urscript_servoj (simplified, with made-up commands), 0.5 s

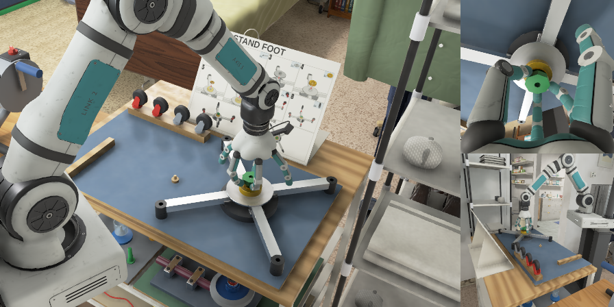R joints -5 31 108 0 42 155, 572 43 98, 0 0 -100, -87 -50 0, 39, tips 0 -27 146, 90 -29 145, 16 22 146, -16 23 146, -90 -29 144. Torso joints 696. Base. Camera -55 -645 908, 49 61 -62, 80 -60 5
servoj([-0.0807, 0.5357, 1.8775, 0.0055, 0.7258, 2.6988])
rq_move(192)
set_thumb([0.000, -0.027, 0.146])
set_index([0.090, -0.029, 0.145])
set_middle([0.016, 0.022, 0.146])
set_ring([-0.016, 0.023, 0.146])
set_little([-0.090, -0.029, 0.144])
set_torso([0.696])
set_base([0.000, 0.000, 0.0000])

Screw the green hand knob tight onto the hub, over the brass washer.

servoj([-0.0812, 0.5346, 1.8768, 0.0056, 0.7265, 2.0883])
rq_move(178)
set_thumb([0.000, -0.033, 0.146])
set_index([0.093, -0.030, 0.143])
set_middle([0.019, 0.027, 0.146])
set_ring([-0.019, 0.027, 0.146])
set_little([-0.093, -0.030, 0.143])
set_base([0.000, 0.000, -0.0002])
